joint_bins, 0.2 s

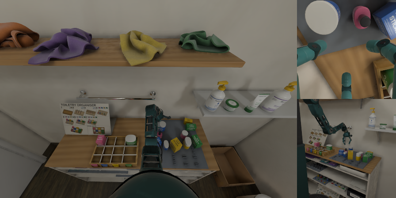R joints -7 29 77 -26 -78 -135, 588 15 145, -1 4 -100, -77 64 3, 72, tips 0 -45 153, 39 22 153, -38 22 153. Torso joints 765. Base. Head 8 44. Camera 111 11 884, 71 10 -69, 14 -99 0

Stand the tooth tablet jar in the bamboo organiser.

142 146 91 116 138 149 126 128 128 128 128 128 128 128 128 128 128 128 128 128 128 128
